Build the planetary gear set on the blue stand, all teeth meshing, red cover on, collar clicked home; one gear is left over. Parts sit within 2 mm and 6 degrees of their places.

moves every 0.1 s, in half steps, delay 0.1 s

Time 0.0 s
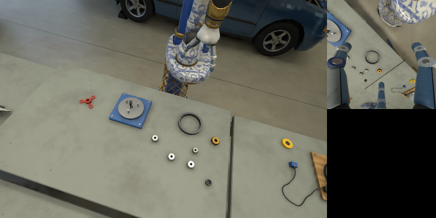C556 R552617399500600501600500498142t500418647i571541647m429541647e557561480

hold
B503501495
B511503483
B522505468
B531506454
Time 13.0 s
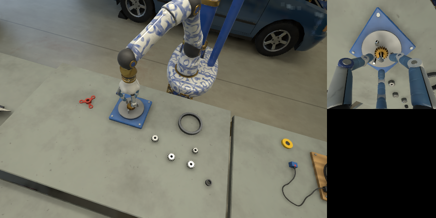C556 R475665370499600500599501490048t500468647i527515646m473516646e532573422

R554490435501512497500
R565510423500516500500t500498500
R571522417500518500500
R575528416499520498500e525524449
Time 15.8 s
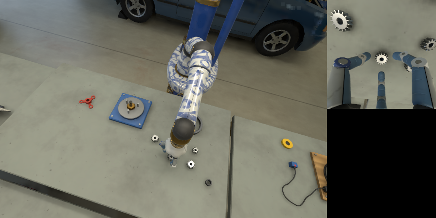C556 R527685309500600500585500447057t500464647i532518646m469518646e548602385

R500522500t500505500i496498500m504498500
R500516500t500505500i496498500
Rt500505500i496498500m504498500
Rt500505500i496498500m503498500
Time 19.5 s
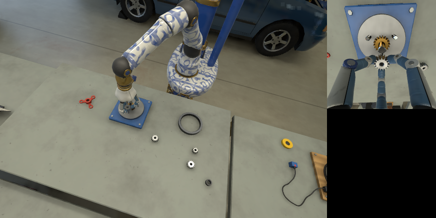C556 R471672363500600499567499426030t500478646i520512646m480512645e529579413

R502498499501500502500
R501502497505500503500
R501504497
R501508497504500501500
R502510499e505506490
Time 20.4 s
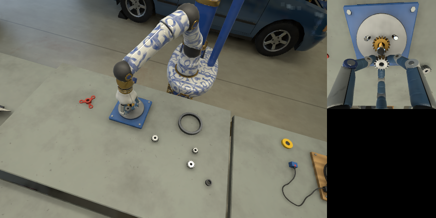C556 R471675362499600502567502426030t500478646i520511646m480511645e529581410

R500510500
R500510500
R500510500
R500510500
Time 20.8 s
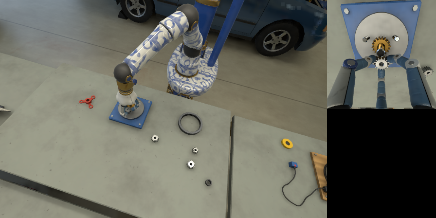C556 R471677362499600502567502426030t500478647i520511646m480511645e529581410

R500510500
R500510500t500517492i485486491m515488492
R500510500
R500508500
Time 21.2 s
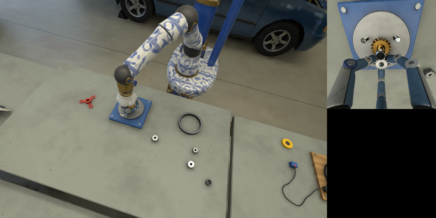C556 R471680362499600502567502426030t500477647i520511646m480511645e528582409

hold
hold
Rt500513494i488490494m511490495
R500496500t500505498i496496498m504497498
R498484501t500499500i501500500m499500500
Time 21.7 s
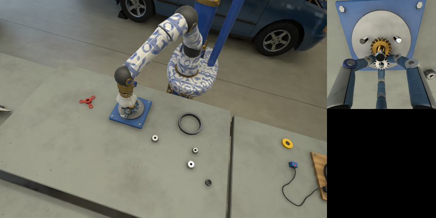C556 R472681362499600502567502426030t500477647i520511646m480511645e528582409

R498470501t500499500i501501500m499501500
R501448502t500499500i501501500m499501500
R502432499t500498500i501501500m498501500
R509432495t500493500i505503500m495503500
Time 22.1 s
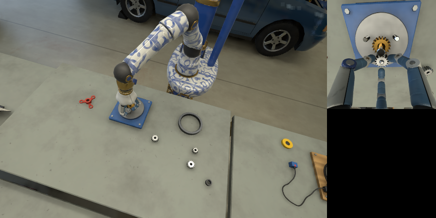C556 R471673362499600502567502426034t500475647i522512646m478513646e530580412

R518442485t500488500i510506501m489506501
R539460470500498500500t500488500i511506501m489506501
R559480455m493504501
R574500444499496498500
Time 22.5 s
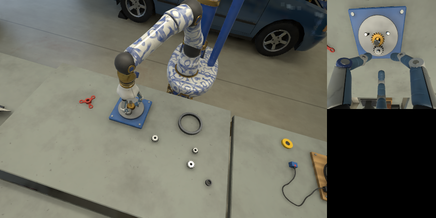C556 R477662358499600502568502426058t500463647i532518647m468518647e534578413

R581512435499494498500m499501500
R585520432499494498500m499501500
R587522433499494498500e533516468
R587524433497494499500
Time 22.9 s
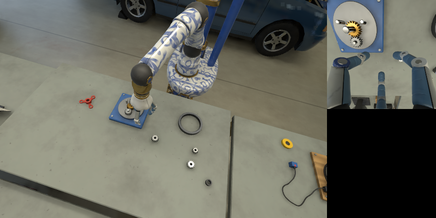C556 R491664346499600502570502428062t500461647i534519647m466519647e538579409

R583524434498494501500i500501500
R583524434498494501500
R587524433499492498500
R587522433499494498500
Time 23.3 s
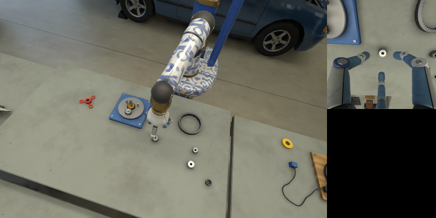C556 R512670330499600501573502432062t500461647i534520647m466520647e546585400

R583522434497494499500
R585522433497494499500
R585524433497494499500
R585524433497494499500
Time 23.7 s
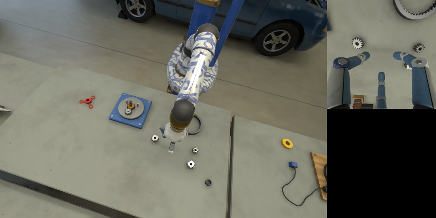C556 R529675316500600501576501435063t500461647i534520647m466520647e552593391

R580524437497494499500
R569524447
R557524456
R538522468
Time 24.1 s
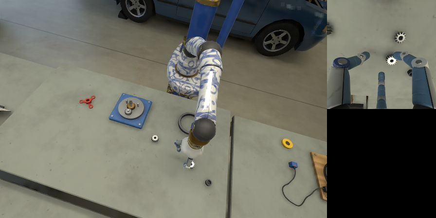C556 R544679305500600501578501438063t500461647i534520647m466520647e555603385

R523520482
R510514492
R503504497
hold
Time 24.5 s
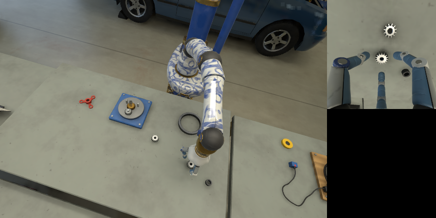C556 R550684301500600500578500438063t500461647i534520647m466520647e557609381

R498498501500498500500
hold
hold
R499508498t500503500i497498500m503498500
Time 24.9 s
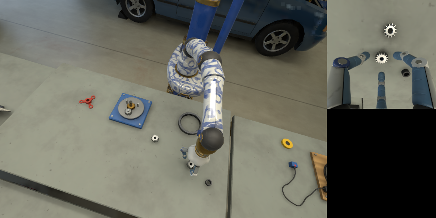C556 R549683301500600500579500439063t500461647i534520647m466520647e557609381

R501518497t500506500i495497500m505497500
R501524497
R500526500t500506500i495497500m505497500
R500520500t500506500i495497500m505497500
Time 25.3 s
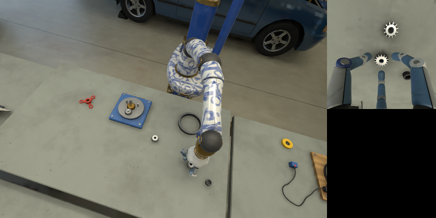C556 R550688300500600500579500439051t500467647i529517647m471517647e557611380

R500514500t500506500i495497500m505497500
Rt500506500i495497500m505497500
Rt500506500i495497500m505497500
Rt500506500i495497500m505497500
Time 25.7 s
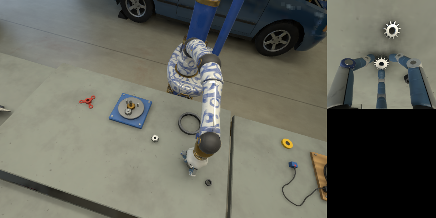C556 R550690300500600500579500439036t500475647i523514647m477513647e557612380

R500500500t500501500i495497500m505497500
Rt500502499i498498499m502499499
Rt500508496i490494495m509495495
Rt500515494i483490491m516491492
Rt500518492i479488488m520488489
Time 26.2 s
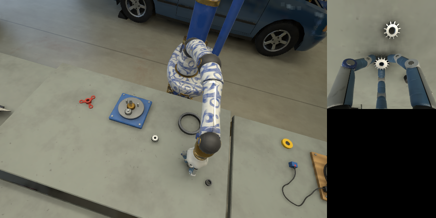C556 R550690300500600500579500439032t500477646i521512647m479512646e557612380

R500496500i480488489
R500486500
R499470503
R494450506
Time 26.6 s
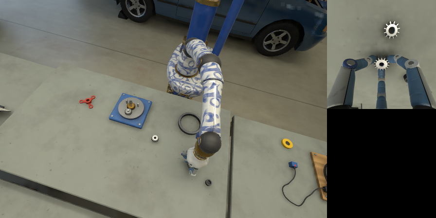C556 R550688300500600500579500439030t500478646i520512646m480512646e557611380

R488436515500502500500
R471438533e500444532
R452444552500502500500
R437456570500504500500
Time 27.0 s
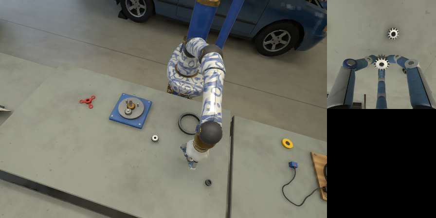C556 R544675306500600500578500438030t500478646i520512646m480512646e557599386

R429468579500506500500
R427476579500506500500
R426478582502506499500
R426478582503506501500
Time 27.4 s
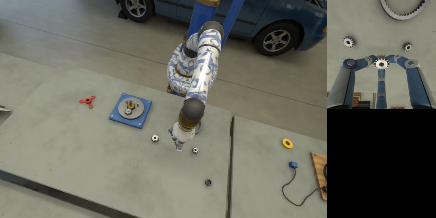C556 R529670323501600499576499435030t500478646i520512646m480512646e552585399

R426480582503506501500
R424480582503506501500
R426480580502506499500
R426480580500506500500
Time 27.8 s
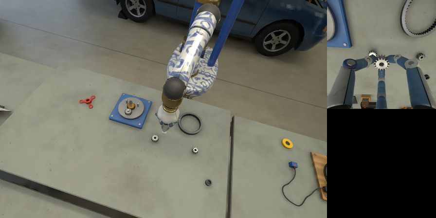C556 R514666340500600499573499431030t500478646i520512646m480512646e547576410

R426480582500506500500
R424478582503506501500
R427480579503506501500
R426484580502506499500
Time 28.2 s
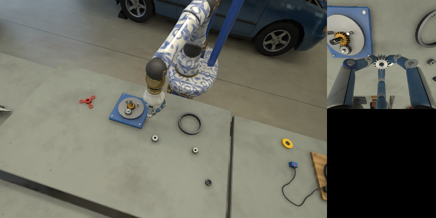C556 R498662357500600499569499428030t500478646i520512646m480512646e543571420

R427488579500504500500
R438502567500504500500
R450520553
R467540534
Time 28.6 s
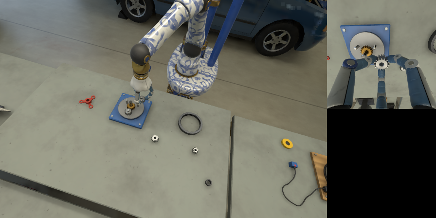C556 R486661370501600499568498426030t500478646i520512646m480512646e540569425

R483550518i481487490m519488490e492510482
R494546506
R499534503
R500516500
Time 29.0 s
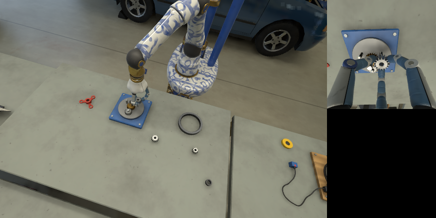C556 R483671374501600499568499426030t500478646i520512646m480512646e538571422

R500506500
hold
hold
hold
R502500499503502501500
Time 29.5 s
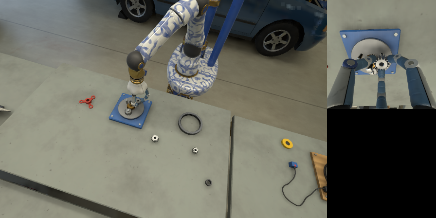C556 R483672374500600499567499426030t500478646i520512646m480512646e538571421

R502502499505502503500
R500506500
R500508500
R500510500
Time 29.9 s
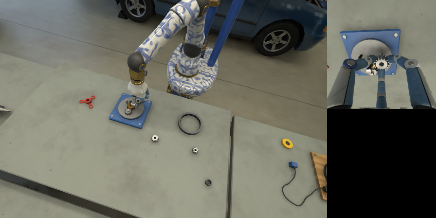C556 R483673374499600501567501426030t500478646i520512646m480512646e538572420

R500510500
R500510500
R500510500
R500510500
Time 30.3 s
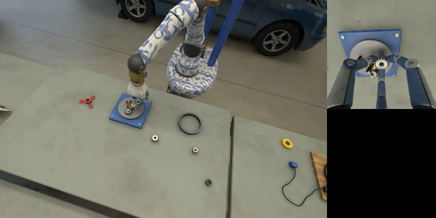C556 R483675374499600501567501426030t500478646i520512646m480512646e537572420

R500510500i482487490m518487490
R500510500
R500510500
R500510500
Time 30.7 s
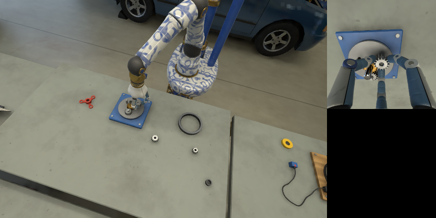C556 R483678374499600501567501426030t500478646i520512646m480511646e537573418

R500510500
R500510500
R501510502
hold
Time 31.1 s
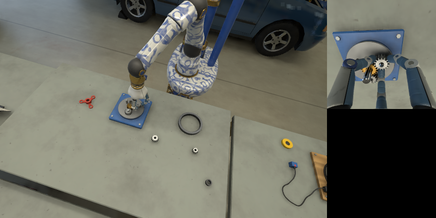C556 R483680374499600501567501426030t500478646i520512646m480511646e536574418

hold
R500500500
hold
Rt500513495i486490493m514490493
Rt500504498i495497498m505497498
R500496500t500499500i501500500m499500500
R500486500t500499500i501501500m499501500
R500470500t500499500i501501500m499501500
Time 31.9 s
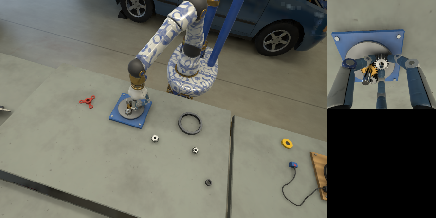C556 R483680374499600501567501426033t500476647i521512647m478512646e536574418

R501450502t500498500i502501500m498501500
R500434500t500494500i505502500m496502500
R504434492t500489500i509505500m491505500
R511444482500498500500t500488500i511506500m490506500
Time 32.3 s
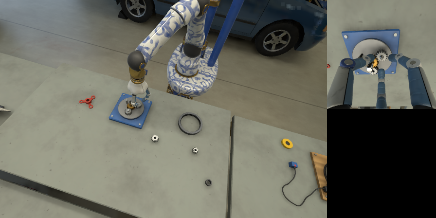C556 R483668373499600501567501426044t500469647i526515647m474515646e539571423

R521468463i508505500m492505500
R531490447500498500500
R540514430499498498500
R545530420499496498500t500499500
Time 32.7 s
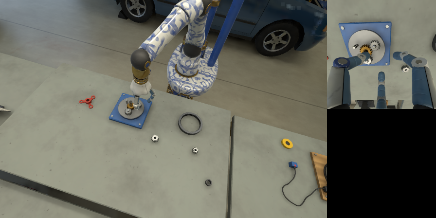C556 R489665363499600501568501427062t500461647i534520647m466519646e540572419

R549540414
R551544413498496501500
R550544416497496499500
R547544419497496499500
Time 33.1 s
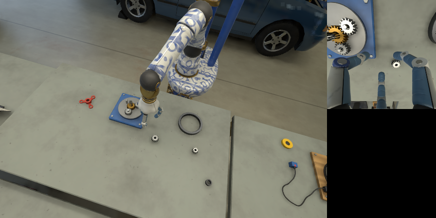C556 R498672347500600501570501428063t500460647i534520647m466520646e541577410

R542542429
R535538442498498501500e514534459
R523532461e511526471
R512524479e505516484
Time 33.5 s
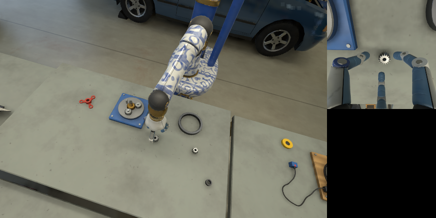C556 R506681333500600501571501430063t500460647i534520647m466520646e543585400

R504512492e501506496
R501504497e500502500
Re501498502
hold
Rt500503500i498498500m502499500
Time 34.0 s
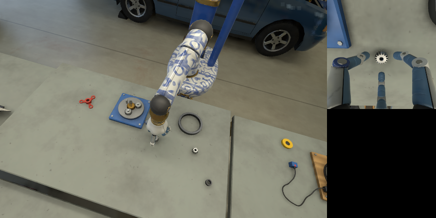C556 R507683331500600500571500430063t500460647i534520647m466520646e543588397

R500508500t500505500i496497500m504498500
R500516500t500505500i496497500
R499522498t500505500i495498500m504498500
R497524499t500505500i495498500m504497500
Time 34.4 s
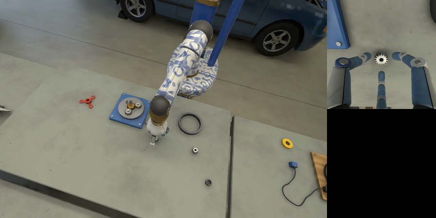C556 R507685331500600500571500430055t500465647i531517647m469518646e543588397

R498520501t500505500i495498500m504497500
R501514502t500505500i496497500m504498500
Rt500505500i496497500m504498500
R500502500t500505500i496497500m504498500
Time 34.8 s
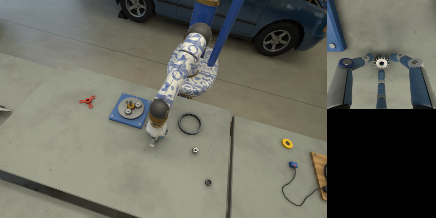C556 R507689331500600500571500430042t500472647i525515647m474515646e542590395

Rt500505500i496498500m504498500
Rt500505500i495498500m504498500
Rt500501500i495498500m504498500
Rt500502499i498499499m501499499
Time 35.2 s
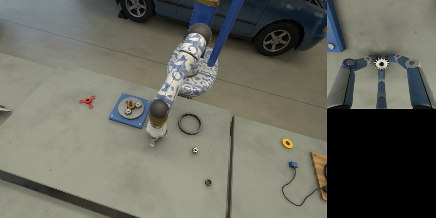C556 R507689331500600500571500430034t500476647i521513647m478513647e542590395

Rt500508496i491494495m508495496
Rt500515494i484490491m516491492
R500498500t500518493i480487489m520488490
R500486500t500517493
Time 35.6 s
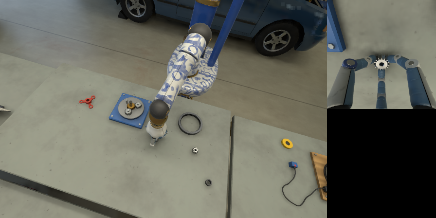C556 R507690331500600500571500430031t500478646i520512646m479512646e542590395

R499470503
R496452506
R490436514
R473432532
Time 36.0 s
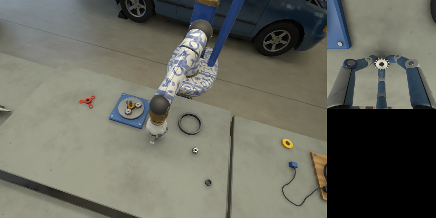C556 R507683332500600500571500430030t500478646i520512646m480512646e543588397

R455436553500502500500
R441448568
R435458577500502500500
R434466579500504500500
